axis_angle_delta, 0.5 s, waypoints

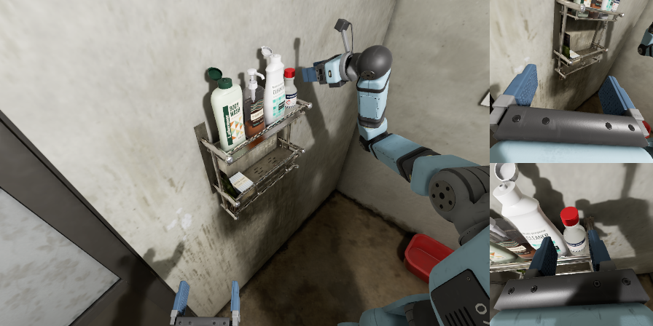R 325 -657 1589, 67 -66 -34, -70 -71 0, 49. L 600 -122 1379, 1 -100 0, -100 -1 0, 94. Camera 486 16 1867, 8 -72 -69, -100 -3 -8

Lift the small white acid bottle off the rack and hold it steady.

right position: 1.1 -1.3 -0.6; rotation: 0.00 0.00 1.00 2.9
left position: 0.0 0.0 0.0; rotation: -0.97 -0.12 0.19 0.1
